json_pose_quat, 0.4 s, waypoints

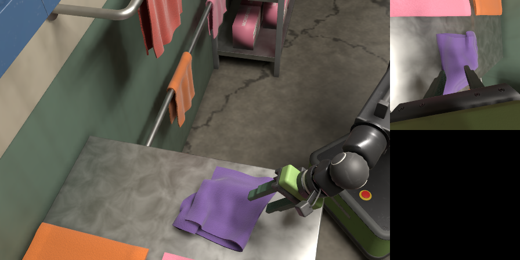R 812 183 961, 45 -48 -75, 51 -55 66, 48. Camera 1143 637 1914, -24 -59 -77, -87 48 -9
{"arm": {"position": [0.812, 0.183, 0.961], "rotation": [0.326, 0.872, 0.341, 0.128], "gripper": 0.048}}

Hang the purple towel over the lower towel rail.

{"arm": {"position": [0.819, 0.168, 0.909], "rotation": [0.147, 0.956, 0.250, 0.040]}}
